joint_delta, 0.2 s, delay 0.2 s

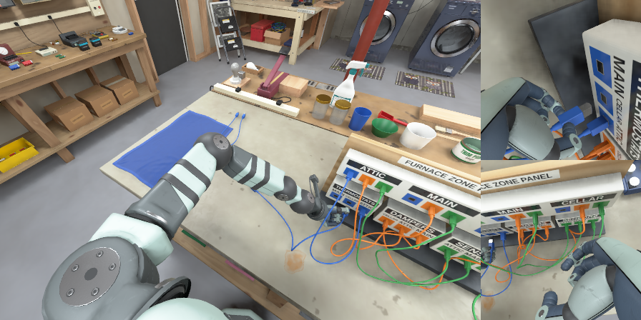R joints 161 23 -28 91 -35 -60 52, 466 -333 348, -20 79 -58, 59 -38 -72, 20, tips 14 17 90, 14 62 91, 5 37 63, -8 34 55. L joints 87 18 57 87 5 11 93, 568 -80 74, 51 -86 -3, -2 -5 100, 3, tips 16 -27 91, 15 -48 92, 5 -38 52, -9 -36 47. Torso joints 827. Base. Head 33 48. Camera 122 42 679, 56 37 -74, 55 -84 0

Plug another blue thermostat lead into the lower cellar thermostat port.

R500500500500500500500501t500500500m500500500r500500500 L497493501493501501502497t501482489i504517488m500500500r500500500 B500500500 E499500
